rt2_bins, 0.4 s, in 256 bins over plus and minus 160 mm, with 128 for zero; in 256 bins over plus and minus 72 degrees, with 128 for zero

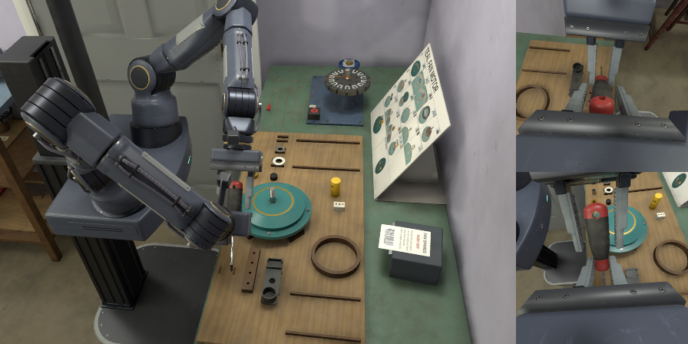R 391 -279 173, 1 71 -71, 100 -2 0, 25. L 390 -247 196, -1 -66 -76, -100 1 0, 50. Base. Camera 605 -986 958, -15 74 -66, 99 15 -6

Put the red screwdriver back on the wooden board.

0 122 106 96 108 128 128 255 128 163 152 129 129 131 166 128 128 128
